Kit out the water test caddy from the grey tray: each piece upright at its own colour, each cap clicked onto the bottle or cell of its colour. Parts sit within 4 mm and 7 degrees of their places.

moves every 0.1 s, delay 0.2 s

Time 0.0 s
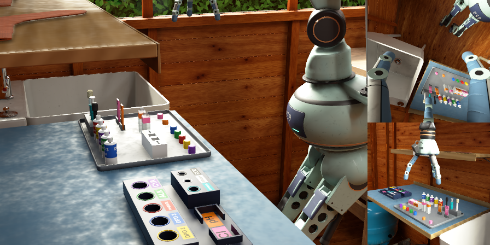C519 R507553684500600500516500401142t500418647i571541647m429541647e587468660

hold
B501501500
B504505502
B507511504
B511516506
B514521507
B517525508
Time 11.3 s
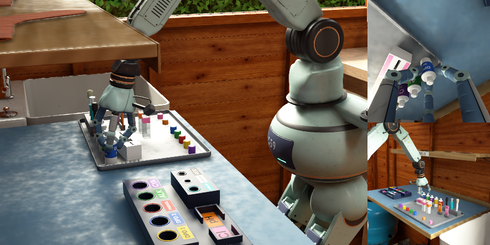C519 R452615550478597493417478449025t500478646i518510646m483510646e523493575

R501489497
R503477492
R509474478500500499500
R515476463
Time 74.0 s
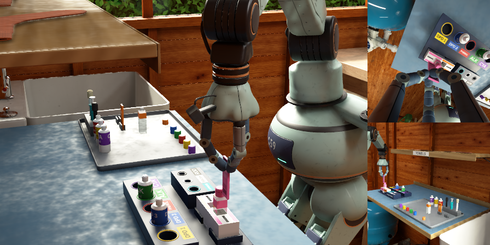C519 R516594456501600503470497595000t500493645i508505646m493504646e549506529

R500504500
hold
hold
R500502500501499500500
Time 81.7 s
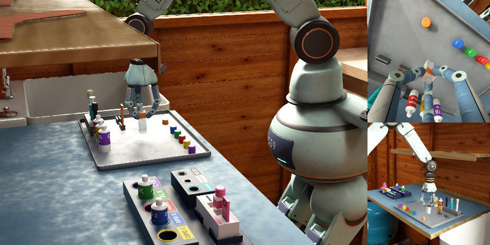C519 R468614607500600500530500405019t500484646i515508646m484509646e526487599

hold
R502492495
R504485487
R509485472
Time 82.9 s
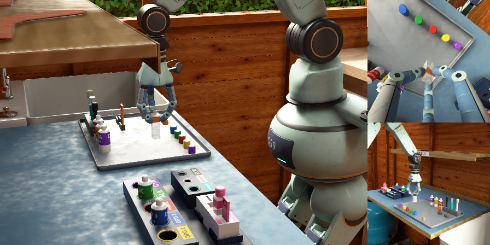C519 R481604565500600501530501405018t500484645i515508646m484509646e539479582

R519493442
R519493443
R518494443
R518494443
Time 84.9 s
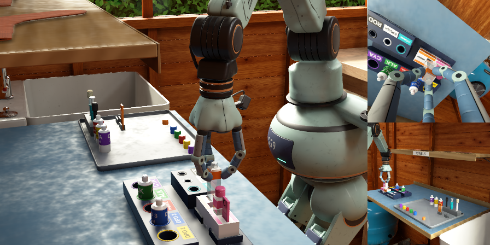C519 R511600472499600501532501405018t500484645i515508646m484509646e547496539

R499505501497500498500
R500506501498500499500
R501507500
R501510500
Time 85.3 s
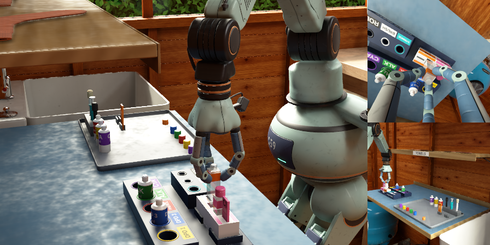C519 R511602473501600498531498405018t500484645i515508646m484509646e546496540

R500512500
R499515500
R500516500
R500513500
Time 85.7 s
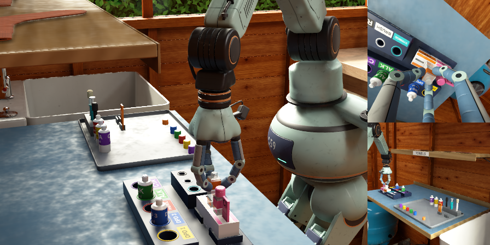C519 R511607473501600498531498405018t500484645i515508646m484509646e545498538

R500508500
R500504500
hold
hold
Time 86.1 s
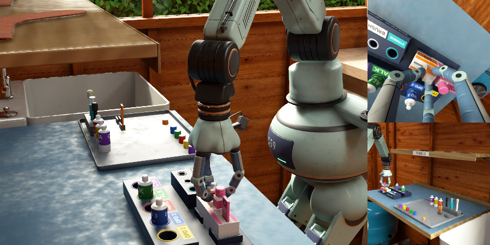C519 R511611472501600498531498405018t500484645i515508646m484509646e544500537

hold
R500499500t500503499i494498498m506498498
Rt500499500i499500500m501500500
R500498500t500498500i502501500m498501500
R500497500t500496500i503502500m497502500
R500490500
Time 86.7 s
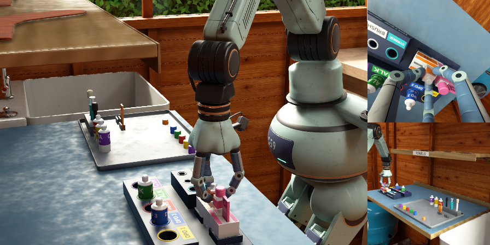C519 R511611473501600498531498405020t500483645i516509647m483510646e545500537

R500483500
R500478502t500498501i503502500
R499477507t500497501
R496485522t500497501m499500500
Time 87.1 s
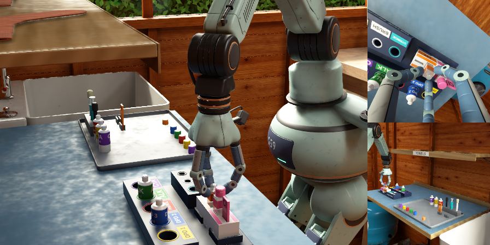C519 R511606473501600498531498405027t500480645i518511647m480511646e546497539

R493494538
R490501551
R489504558t500499500
R489506559
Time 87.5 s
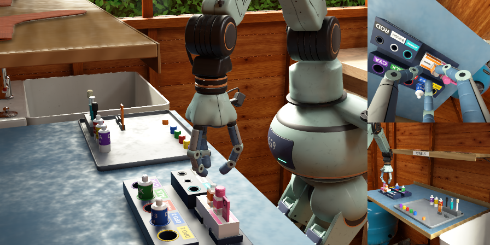C519 R509601484501600498532498405031t500477646i521512647m480512646e546489550

R489506561
R489506560
R489506561
R489506561502501500500
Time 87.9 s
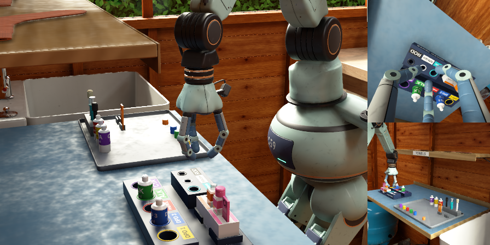C519 R504603511501600497531497405031t500476646i521512647m479512646e546482563

R489506561
R489506560
R488506560
R488505559
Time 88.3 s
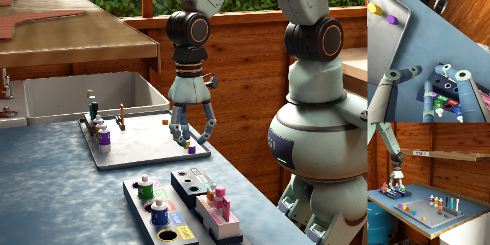C519 R500606537501600498531498405032t500476646i521512647m479512646e545478574

R489506561
R488506561501500501500
R488506561
R489506560
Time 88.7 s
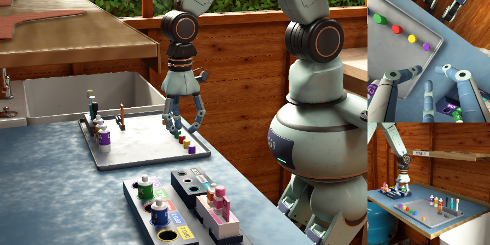C519 R495608563501600498531498405032t500476646i521512647m479511646e544476584

R489506560502501500500
R488506560
R487506560
R488506559
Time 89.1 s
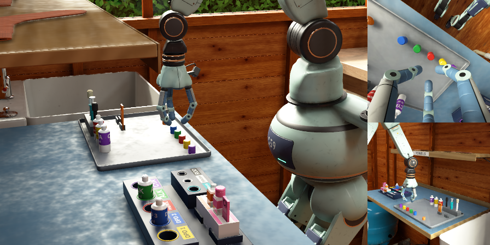C519 R491611590501600499530498405032t500476646i521512647m479511646e540477593

R489506558
R490506550
R492508541
R494511529
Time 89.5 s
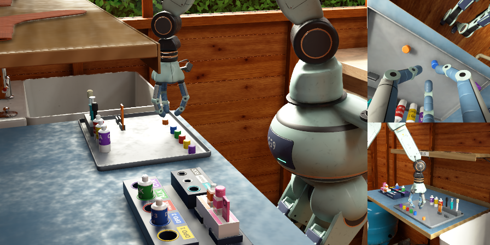C519 R486613615501600499530499405032t500476646i521512647m479511646e534481603

R496512519
R498508510501500501500
hold
hold
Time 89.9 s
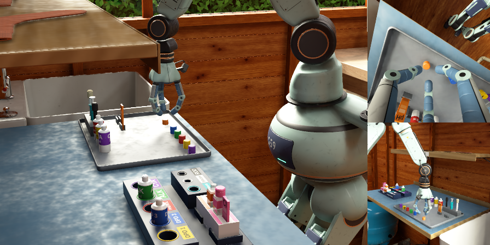C519 R484618626501600499530499405032t500476646i521512647m479511646e530484608

hold
R499506500
R500513500
R500515500
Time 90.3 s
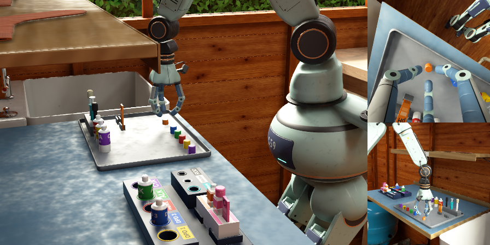C519 R484618627500600500530500405032t500476646i521512647m479511646e530485608

R500513500
R500508499
hold
R500500500
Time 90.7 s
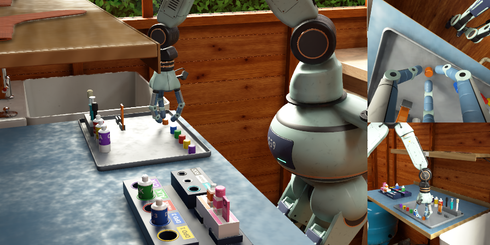C519 R484624627500600500530500405032t500476646i521512647m479511646e526488609

hold
Rt500505500i495497500m504498500
hold
Rt500505500m504498500
Rt500505500i495497500m504498500
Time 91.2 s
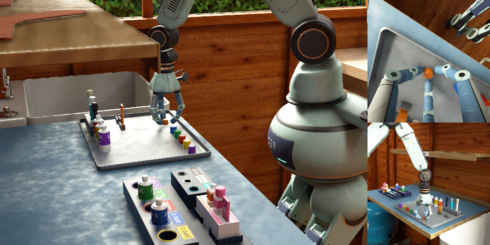C519 R484624627500600500530500405025t500480646i518510647m482510646e526488609

Rt500505500i495497500m504498500
Rt500505500i495497500m504498500
Rt500499500i499499499m502499500
Rt500504498i494497496m505497497
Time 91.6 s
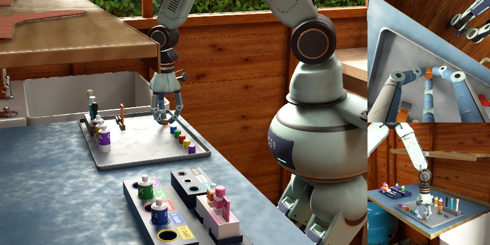C519 R484624627500600500530500405016t500485647i514508647m485508647e526488609

Rt500508496i489494494m510494495
Rt500512494i486492492m513492492
Rt500507496i491495495m509495495
Rt500507497
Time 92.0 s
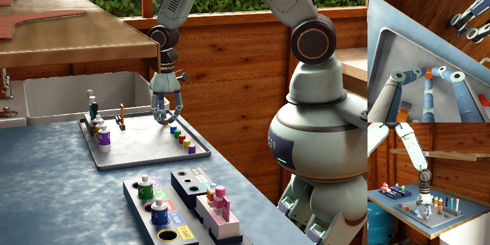C519 R484624627500600500530500405014t500485646i512507646m486508646e526488609

hold
hold
R501490497
R502480490
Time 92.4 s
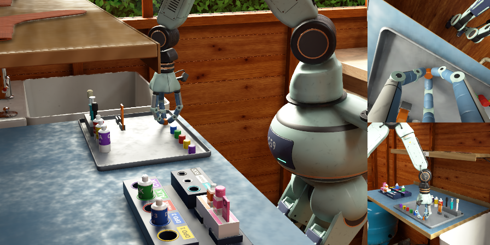C519 R484624627500600500530500405014t500485646i512507646m486508646e526488609

R505478475
R507481460
R509487449
R510491443t500508496i490494495m510494495
